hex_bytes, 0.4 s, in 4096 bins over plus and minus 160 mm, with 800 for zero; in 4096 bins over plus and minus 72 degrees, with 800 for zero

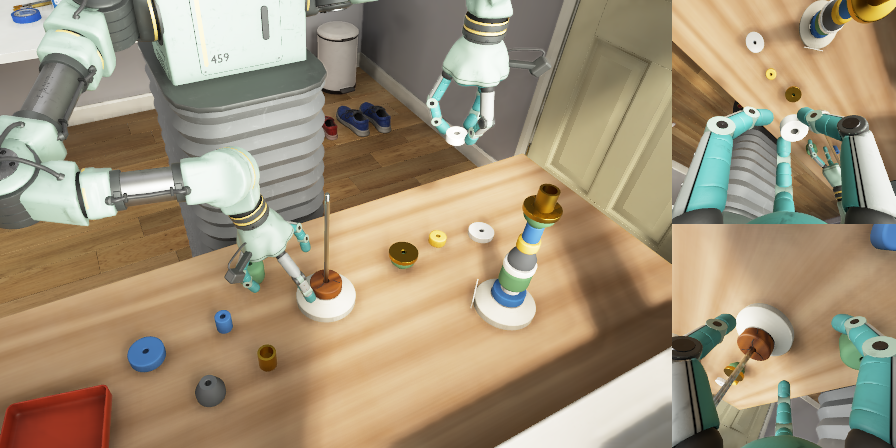R -68 655 577, 34 94 4, -56 17 81, 117, tips 0 -67 146, 57 33 147, -57 33 146. L 214 422 693, 0 100 0, 32 0 -95, 34, tips 0 26 146, 19 -11 145, -23 -14 146. Camera 724, 1 68 74, 100 -2 0

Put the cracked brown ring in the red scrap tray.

7AC7CF87F8008008004E980088C8027937C27FF8797BF7F7800800800800800800C9C80080980D800800800800800800
